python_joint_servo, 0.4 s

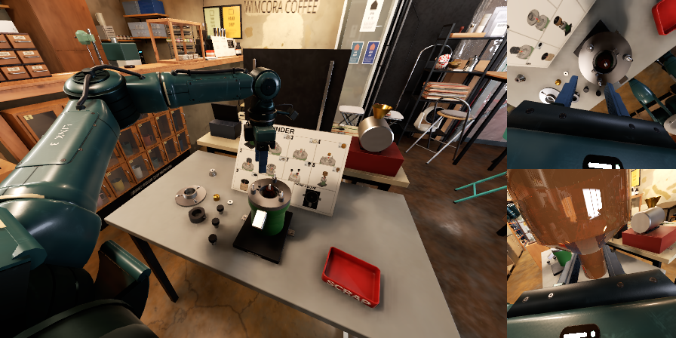R joints 89 69 -105 78 13 59 72, 553 -301 275, 41 91 1, 91 -41 0, 42. L joints 113 43 -105 90 106 -91 -9, 501 234 249, 0 1 -100, -80 -61 -1, 50. Torso joints 345. Base. Head 29 35. Camera 107 42 530, 72 39 -57, 48 -88 0
right.servo_j([1.549, 1.207, -1.825, 1.355, 0.232, 1.034, 1.249])
right.gripper.move(0.042)
left.servo_j([1.969, 0.758, -1.841, 1.567, 1.848, -1.589, -0.148])
left.gripper.move(0.050)
torso.move(0.345)
base.move(0.000, 0.000, 0.000)
head.move(0.501, 0.606)

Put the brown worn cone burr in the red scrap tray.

right.servo_j([1.548, 1.208, -1.825, 1.355, 0.233, 1.034, 1.247])
right.gripper.move(0.032)
left.servo_j([1.927, 0.702, -1.841, 1.610, 1.836, -1.527, -0.065])
head.move(0.499, 0.605)
